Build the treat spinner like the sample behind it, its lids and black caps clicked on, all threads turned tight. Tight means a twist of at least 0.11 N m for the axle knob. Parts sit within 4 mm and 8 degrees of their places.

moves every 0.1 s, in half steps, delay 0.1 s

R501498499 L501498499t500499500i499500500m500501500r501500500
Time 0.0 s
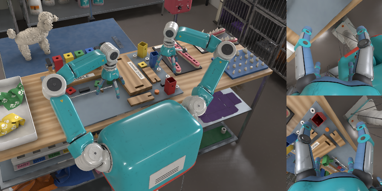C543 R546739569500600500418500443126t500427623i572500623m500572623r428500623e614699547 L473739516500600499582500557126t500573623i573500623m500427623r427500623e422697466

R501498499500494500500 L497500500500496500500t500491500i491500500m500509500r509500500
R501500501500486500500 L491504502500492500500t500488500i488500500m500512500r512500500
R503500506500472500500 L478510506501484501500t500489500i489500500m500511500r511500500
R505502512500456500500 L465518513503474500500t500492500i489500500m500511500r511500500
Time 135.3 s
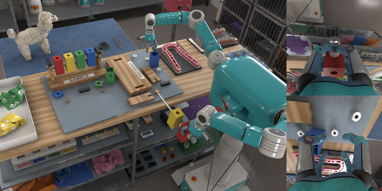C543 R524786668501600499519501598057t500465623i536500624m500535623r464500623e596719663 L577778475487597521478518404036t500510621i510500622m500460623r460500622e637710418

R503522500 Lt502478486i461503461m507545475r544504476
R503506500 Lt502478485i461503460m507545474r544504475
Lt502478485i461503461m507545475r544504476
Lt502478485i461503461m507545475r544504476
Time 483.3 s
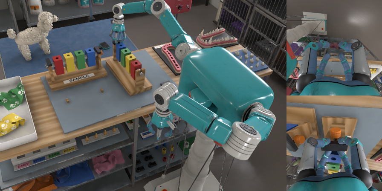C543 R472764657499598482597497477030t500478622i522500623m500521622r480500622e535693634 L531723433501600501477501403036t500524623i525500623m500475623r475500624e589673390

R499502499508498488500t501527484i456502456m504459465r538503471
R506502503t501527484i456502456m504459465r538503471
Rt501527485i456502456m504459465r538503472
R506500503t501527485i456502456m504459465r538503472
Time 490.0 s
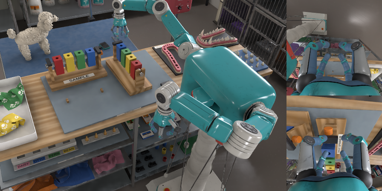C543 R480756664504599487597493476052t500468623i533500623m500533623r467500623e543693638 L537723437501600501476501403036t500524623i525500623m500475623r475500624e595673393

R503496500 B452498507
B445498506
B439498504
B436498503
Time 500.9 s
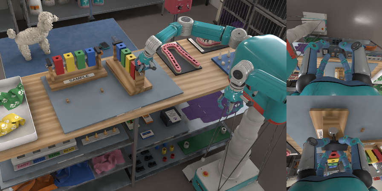C543 R512762589475595518407471521029t500477622i524500622m500519622r482500622e575714633 L609723472501600501477501403036t500524623i525500623m500475623r475500624e666674429

R496498504478500488500i456501462m503459465r540501466
R497498503483500491500i456501462m503459465r540501466
R497500500492500491500t501531480i456501462m503459465r540501466
R497502497502500487500i456501462m503459465r540501466
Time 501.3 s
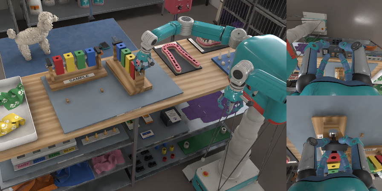C543 R511763589483598506405482524029t500477622i524500622m500519622r481500622e575715634 L609723472501600501477501403036t500524623i525500623m500475623r475500624e666674429

R496502493508500485500i456501462m503459465r539501466
R497502494508502485500i456501461m503459465r539501466
R501506499508502488500i456501461m503459465r539501466
R506504503i456501461m503459465r539501466
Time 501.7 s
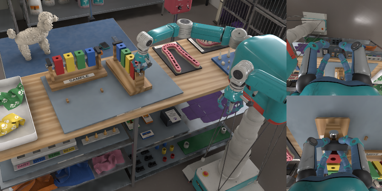C543 R511764588494599511403492524029t500477622i524500622m500519622r481500622e572715626 L608723472501600501477501403036t500524623i525500623m500475623r475500624e666674429

R507500505i456501461m503459465r539501466
Ri456501461m503459465r539501466
Ri456501461m503459465r539501466
Ri456501461m503459465r539501466
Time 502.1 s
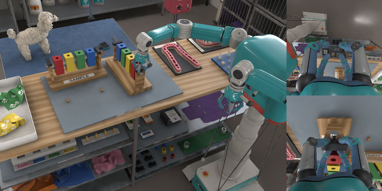C543 R511764589494599512403492524029t500477622i524500622m500519622r481500622e572715627 L609723472501600501477501403036t500524623i525500623m500475623r475500624e666674429

Ri456501461m503459465r539501466
R501500501i456501461m503459465r539501466
R501504501i456501461m503459465r539501466
R501506501t501531480i456501460m503459465r539501466
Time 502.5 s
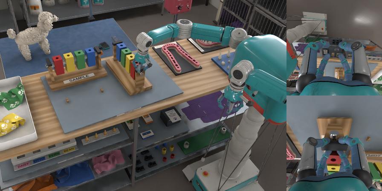C543 R511764589494599512403491524029t500477622i524500622m500519622r481500622e572715627 L609723472501600501477501403036t500524623i525500623m500475623r475500624e666674429

R500510500t501531480i456501460m503459465r539501466
R500516500i456501460m503459465r539502466
R501518501i456501460m503459465r539502466
R500522503i456501461m503459466r539502467
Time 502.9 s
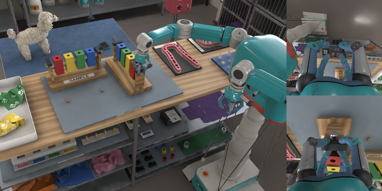C543 R512765589493599512403491524029t500477622i524500622m500519622r481500622e572716627 L609723472501600501477501403036t500524623i525500623m500475623r475500624e666674429

R499526501t501530481i456501461m503459466r539502467
R499530501t500532478i456500464m500458463r540500465
R500536503
R500540503
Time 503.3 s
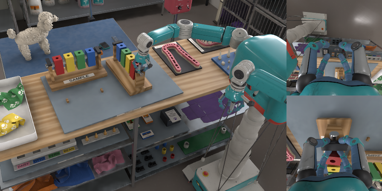C543 R512765588493599511403490524029t500477622i524500622m500519622r481500622e573716627 L610723472500600501477501403036t500524623i525500623m500475623r475500624e666674429

R497544503
R497548503
R499550501
R496502501501500499500 L493500501
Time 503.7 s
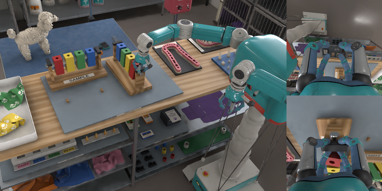C543 R512766588492599511403490524029t500478621i522500621m500519622r481500621e573716627 L610723472500600501477501403036t500524623i525500623m500475623r475500624e666674429

Rt500530480i458500466m500458464
hold
hold
hold
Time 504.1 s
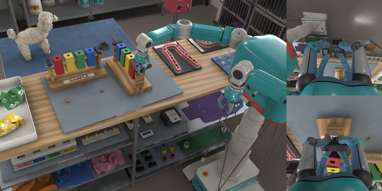C543 R512766589494599512403491524029t500477621i522500622m500519622r481500622e572716627 L609723472501600501477501403036t500524623i525500623m500475623r475500624e666674429

hold
hold
R500498500500500500500
hold
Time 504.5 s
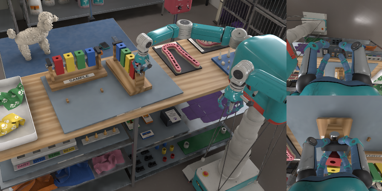C543 R511766589494599512403492524029t500477621i522500622m500519622r481500622e572716626 L609723472501600501477501403036t500524623i525500623m500475623r475500624e666674429

hold
hold
hold
R501498501500500500500
